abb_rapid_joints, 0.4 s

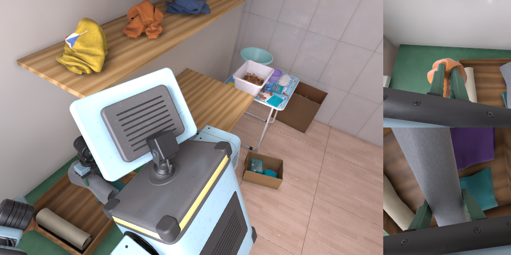R joints 109 16 -88 91 -97 88 -99, 498 -16 134, 0 5 -100, -10 -99 -4, 50. L joints 132 74 -81 134 69 -81 51, 491 314 357, 71 0 -70, -12 -98 -13, 11. Torso joints 399. Base. Camera -135 389 1149, 31 -65 -69, -85 -51 10
T_ROB_R: MoveAbsJ [109.4,16.0,-88.0,91.2,-96.8,87.5,-99.2], vmax, fine, tool0;
T_ROB_R: g_MoveTo 49.9;
T_ROB_L: MoveAbsJ [131.7,74.1,-81.3,134.2,68.7,-80.9,50.9], vmax, fine, tool0;
T_ROB_L: g_MoveTo 11.3;
Set_torso [398.6];
Set_base [0.0,0.0,0.0];

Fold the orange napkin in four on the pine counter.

T_ROB_R: MoveAbsJ [108.2,14.1,-88.7,89.6,-97.8,85.3,-108.1], vmax, fine, tool0;
T_ROB_R: g_MoveTo 44.1;
T_ROB_L: MoveAbsJ [131.7,74.1,-81.3,134.2,68.7,-80.8,50.9], vmax, fine, tool0;
T_ROB_L: g_MoveTo 6.3;
Set_base [-0.2,-0.2,0.0];
